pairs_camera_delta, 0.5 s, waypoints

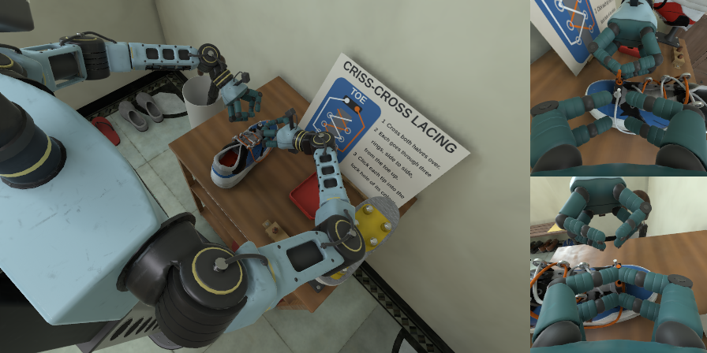R 4 -154 888, -69 -35 63, 70 -52 49, 0, tips 19 -5 109, 19 6 109, -19 5 109, -19 -5 109. L -33 -185 887, 62 72 32, -51 67 -53, 14, tips 19 15 109, 19 -15 109, -19 -15 109, -19 15 109. Base. Camera 820, 9 -43 -90

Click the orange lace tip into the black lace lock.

R: position x=+1 y=+3 z=+3 thumb thumb_x=+0 thumb_y=+5 thumb_z=-3 index index_x=+0 index_y=-8 index_z=-7 middle middle_x=+0 middle_y=-6 middle_z=-5 ring ring_x=+0 ring_y=+7 ring_z=-5 | L: position x=+0 y=+0 z=+0 grip=+1 thumb thumb_x=+0 thumb_y=+1 thumb_z=-1 index index_x=+0 index_y=+0 index_z=+0 middle middle_x=+0 middle_y=+0 middle_z=+0 ring ring_x=+0 ring_y=+1 ring_z=+1 | base forward=+0 left=+0 turn_left=+0.0
